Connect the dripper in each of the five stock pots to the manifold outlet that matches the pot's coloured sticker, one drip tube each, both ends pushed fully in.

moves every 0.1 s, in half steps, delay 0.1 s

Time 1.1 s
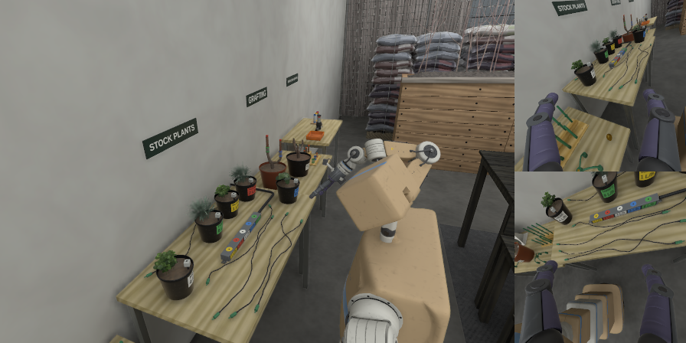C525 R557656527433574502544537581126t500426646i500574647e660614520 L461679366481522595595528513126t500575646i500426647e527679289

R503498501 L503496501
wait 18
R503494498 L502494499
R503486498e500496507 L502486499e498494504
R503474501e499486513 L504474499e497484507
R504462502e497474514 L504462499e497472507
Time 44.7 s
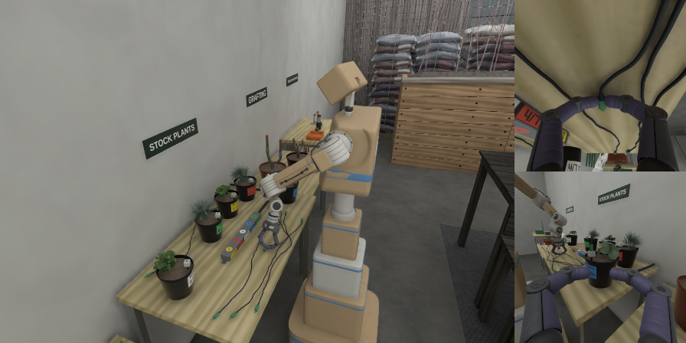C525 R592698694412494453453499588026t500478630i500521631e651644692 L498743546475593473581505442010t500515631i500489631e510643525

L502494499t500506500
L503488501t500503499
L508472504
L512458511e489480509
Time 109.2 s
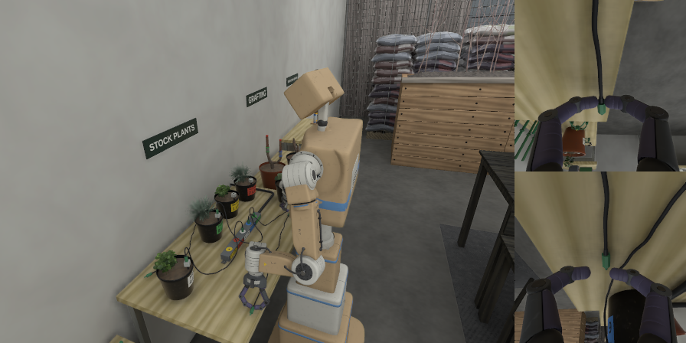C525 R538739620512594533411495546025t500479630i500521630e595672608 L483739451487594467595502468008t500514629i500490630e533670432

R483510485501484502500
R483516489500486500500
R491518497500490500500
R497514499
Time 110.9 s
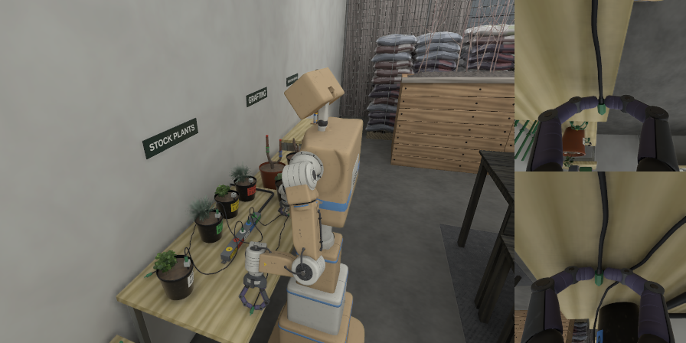C525 R534745617508594534407495536010t500485629i500512631e590671613 L483739451487594467595502468008t500514629i500490630e533670432

Rt500501500i500496498
Rt500503497i500491494
Rt500507496i500486491
Ri500488492
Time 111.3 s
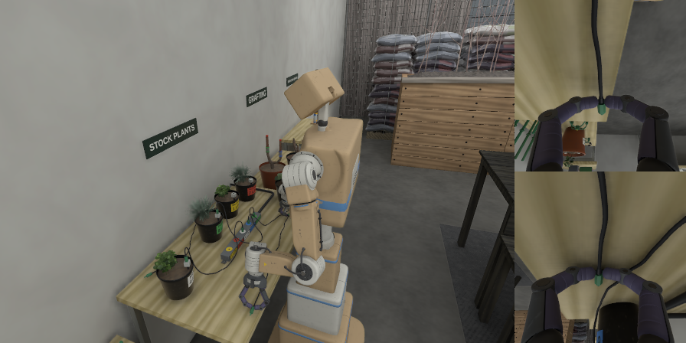C525 R534745617508594534407495536008t500485628i500510630e590671613 L483739451487593467595502468008t500514629i500490630e533670432

Rt500508497i500487493
hold
Rt500511495i500483490 Lt500495498i500509496
Rt500514492i500479485e486500504 Lt500493497i500510494
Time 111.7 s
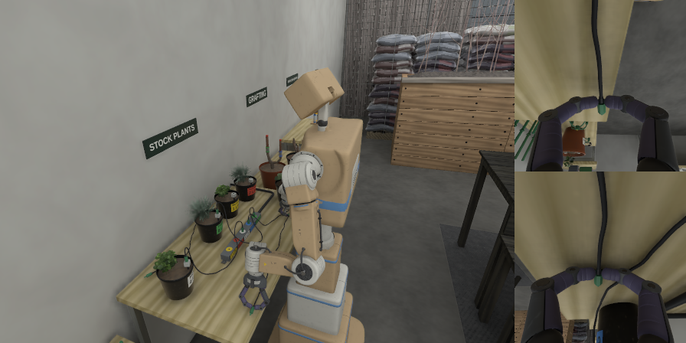C525 R534745617508594534407495536007t500486629i500509630e590671613 L483739451487594467595502468008t500514629i500490630e533670432

Rt500515492i500478485e477500505 Li500511494
Re474498505
R503500501500500500500e474498505
Re473498506
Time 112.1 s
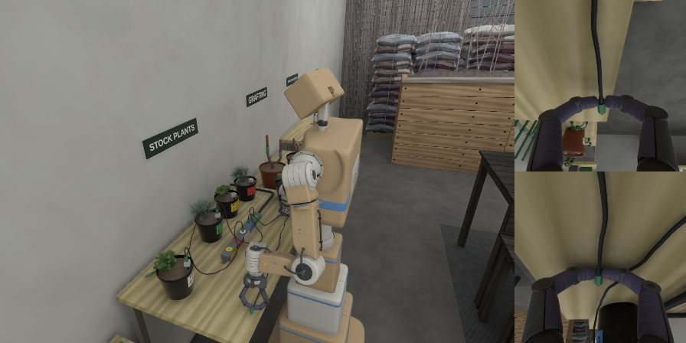C525 R534745617507594534407494536007t500486629i500510630e587670614 L483739451487593467595502468007t500513629i500490630e532670432

R500494500 L501492502
R499484498 L501484504
R491466501498502504500t500513492i500479485 L502478521507498500500e531508532
R478448507497504509500t500509495i500484490 L504474546517494503500
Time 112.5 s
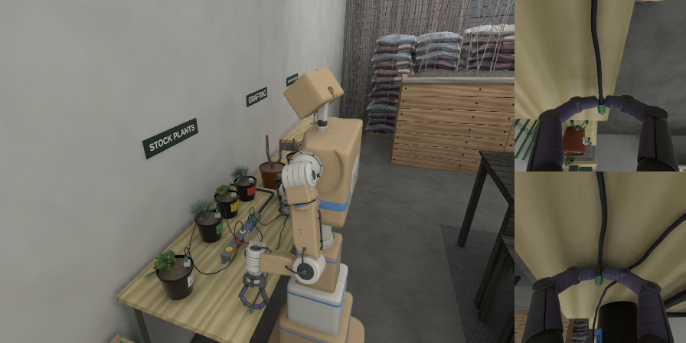C525 R533743617507594534407494536007t500487629i500510631e585672610 L482737452488594467595502468007t500513629i500490630e536671436

R457444519493508519500t500507496i500487492 L502480573527490504500
R438454529492512527500t500508495i500485490 L500494594537488505500
R425460540486514533500t500510494i500483489 L498500606542486506500
R424458545482516538500t500509495i500484490 L499496608544484505500t500493496i500512493
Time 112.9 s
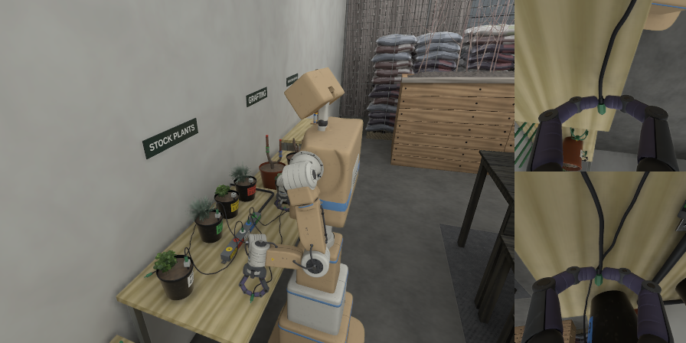C525 R523733622495596528411483543007t500487629i500510631e583673607 L482735469487598487597510477007t500513629i500490630e541673445

R429452549479518540500t500507496i500487492e489490531 L504488608545484504500t500491495i500515491
R435448550477520541500t500508495i500485490e488492529 L506482607545486504500t500490494i500517489
R442446550474520541500i500486491e488492525 L504478605546486501500t500488493i500519488e518502541
R445442551471518540500i500485490 L503472606548486500500t500487492i500521486e512502540
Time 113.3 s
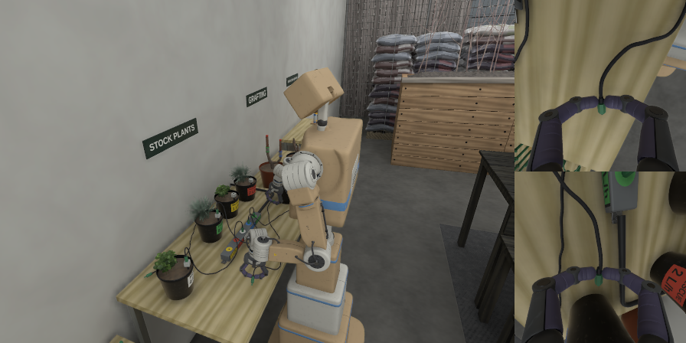C525 R507724632471594515426468558007t500486629i500510631e581671612 L483732492485597517598517492007t500513629i500490630e545673454

R449440550470518539500t500510494i500483489e490484535 L501466603545484499500t500485491i500522484e510500534
R453438548471518536500t500509495i500484490e503478555 L500464598545484499500t500487492i500521485
R458436549469518537500t500510494i500483489e515470567 L495464594545484499500t500486491i500523484
R463434549468518535500t500511493i500481487e521466565 L487466590543486500500
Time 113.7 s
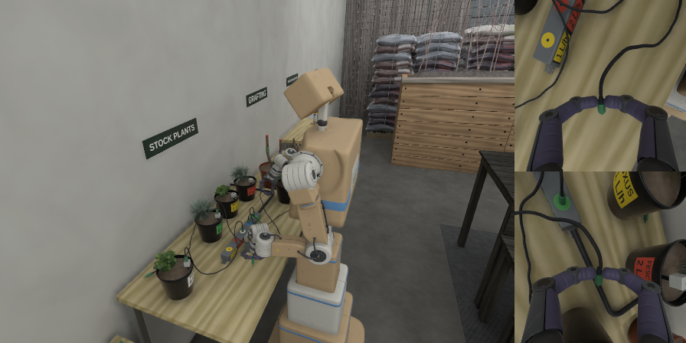C525 R496711642447585501444464575007t500487630i500510631e580666622 L482725515482587545598516509007t500513630i500490631e548673461

R464434548467518536500t500513492i500479485e520466559 L480468585544484502500e502500518
R465434549467518536500t500514491i500477483e514470546 L469470580543482503500i500523483e491502501
R468436550467518536500e502478528 L459476572541482504500e486504507
R470438553465518535500 L451482568541482504500e479504512
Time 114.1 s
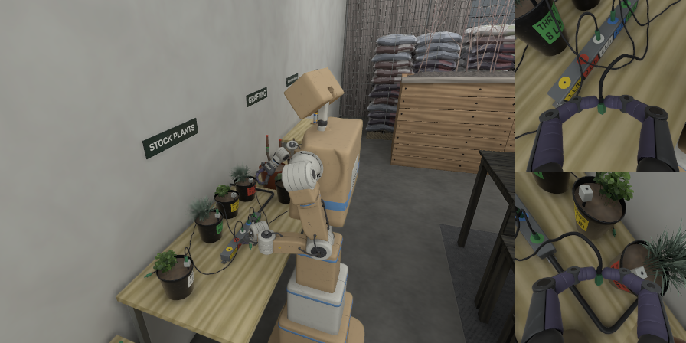C525 R488700652429570492461471587007t500487629i500510631e583661631 L478720532476573565597512523007t500513630i500490631e547673463

R473448554465518535500 L449488565539480505500e477504515
R474454558467520534500t500513492i500479485 L445490562539480505500e472504523
R479470555469518530500t500514491i500477483 L449498557538482506500e465504523
R483490550472518526500t500511493i500481487 L454510554533482507500e458504520
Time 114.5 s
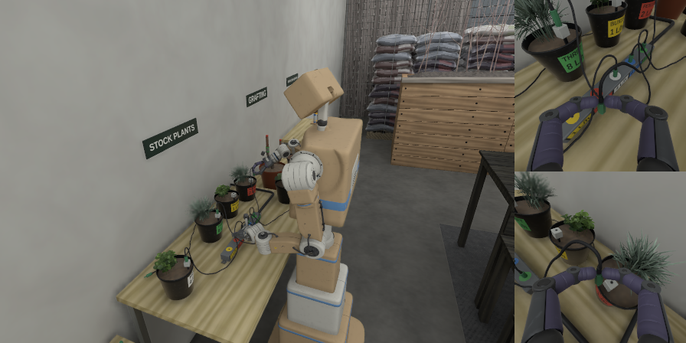C525 R482688664413548488479487597007t500487629i500510631e580658634 L467716547465551578592505538007t500513630i500490631e542674467

R489508531480514518500t500507496i500487492 L468520538522486505500e459504510
R494516513492508510500t500506496i500488493 L484528515513492501500e466504503
R498514501498502504500 L494526502e477502501
L501512497t500487492i500521485
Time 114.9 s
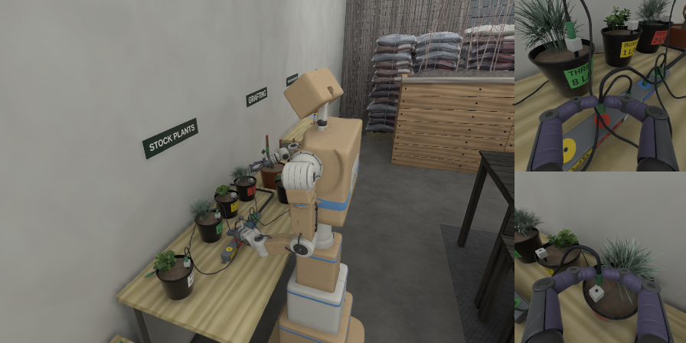C525 R478689672406534490490500599007t500486629i500510631e576656636 L459721556456535582588499548007t500513630i500490631e533674470

R503498498 Lt500491495i500516490
Lt500494497i500511493
R502498496
hold
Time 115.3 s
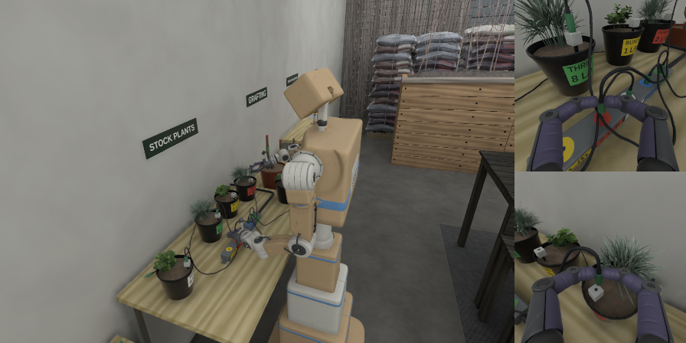C525 R479690672406534490490500599007t500486629i500510631e576656636 L459722556455535582588500548007t500513630i500490631e533674470

L501498497501500502500t500493496
R500494493
hold
hold
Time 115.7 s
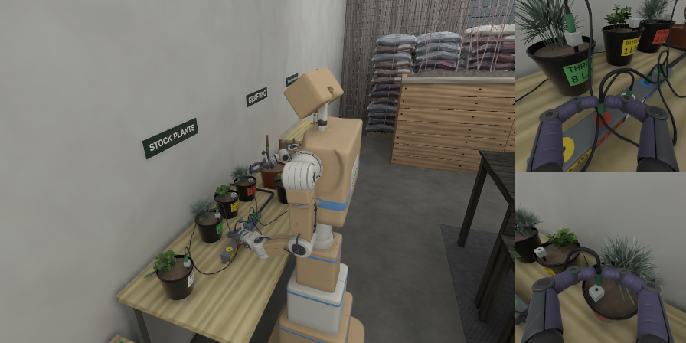C525 R478690671406534490489500599007t500486629i500510631e576656636 L459722556455535582588500548007t500513630i500490631e533674470

hold
R497508492497500499500 L508504504
R493518490494500499500 L512512511
R496518491 L507514507
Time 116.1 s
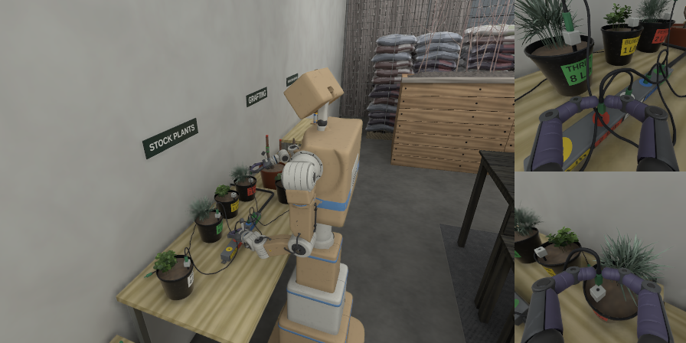C525 R478692671406534490489502599007t500486629i500510631e574656636 L460723557455535582588500548007t500513630i500490631e533674470

R499514496 L502512499
R501510497 L497508492
R501506497 L493500490
R502506496 L493498490
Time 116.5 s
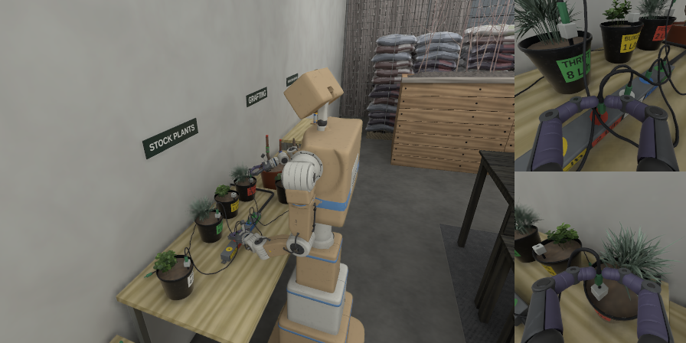C525 R477695671407534489489502599007t500486629i500510631e573656636 L460725557455535582588500548007t500513630i500490631e532674470

R502506496 L496498493
L498502497
L501506497
L501508497
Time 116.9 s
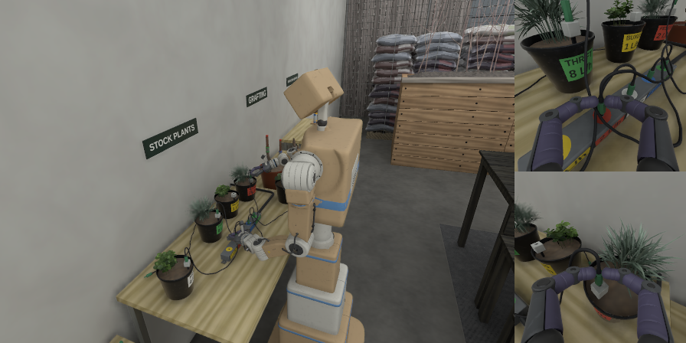C525 R477697671407534489490502599007t500486629i500510631e573655636 L459726556455535582588500548007t500513630i500490631e531674470

L501508497
hold
hold
hold
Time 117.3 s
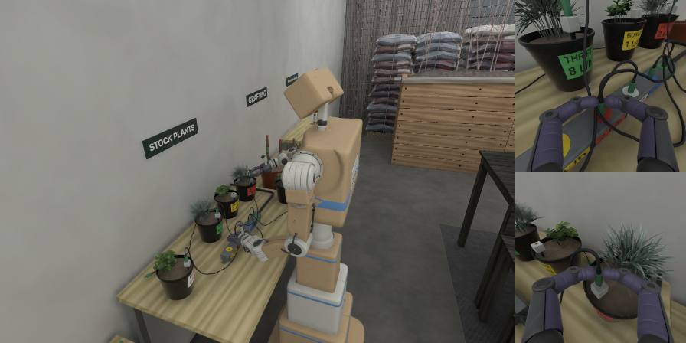C525 R477697671407534489490502599007t500486629i500510631e573655636 L459727556455535582588500548007t500513630i500490631e530674470

hold
hold
R502496496
hold
hold
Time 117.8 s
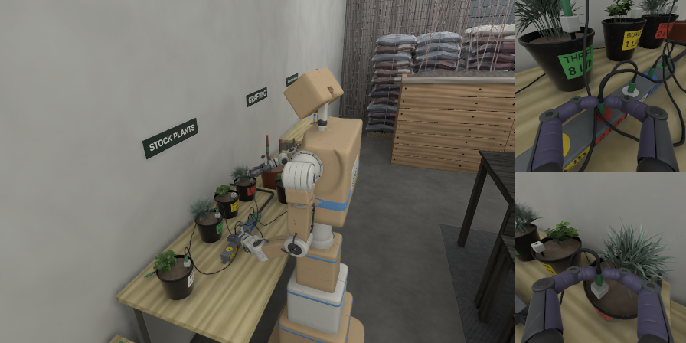C525 R477697670407534489490502599007t500486629i500510631e573655636 L459727556455535582588500548007t500513630i500490631e530674470

hold
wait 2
L502506496
L502514496
L504518495t500492495i500513492
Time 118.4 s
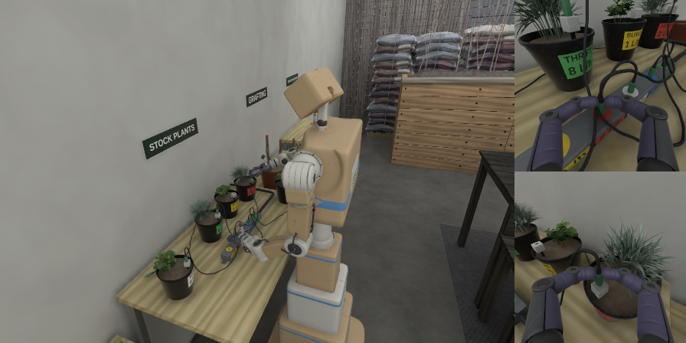C525 R478697670407534489490502599007t500486629i500510631e573655636 L459728556455535582588500548007t500513630i500490631e530674471

L504518495t500490495i500515491
R501496497 L501514494t500489494i500518489
Lt500487493i500520487
Lt500486492i500522486
